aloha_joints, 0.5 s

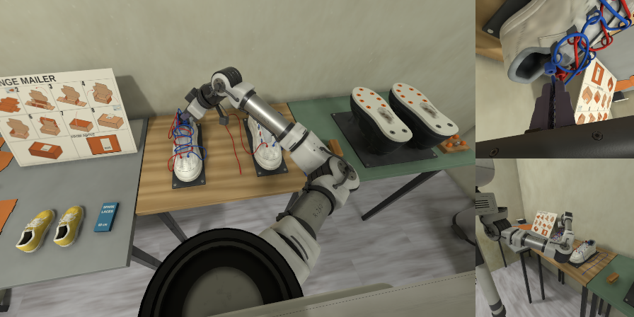R joints 59 70 -75 108 -91 66 161, 790 79 156, 33 63 -71, -89 46 0, 4. Torso joints 616. Base. Head -9 54. Camera 242 -12 619, 59 -10 -80, -16 -99 0
[1.026, 1.227, -1.315, 1.883, -1.587, 1.157, 2.805, 0.04, 0.616, 0.000, 0.000, 0.000, -0.164, 0.934]

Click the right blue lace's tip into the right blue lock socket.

[1.036, 1.206, -1.321, 1.884, -1.594, 1.140, 2.788, 0.00, 0.616, 0.000, 0.000, 0.000, -0.164, 0.934]
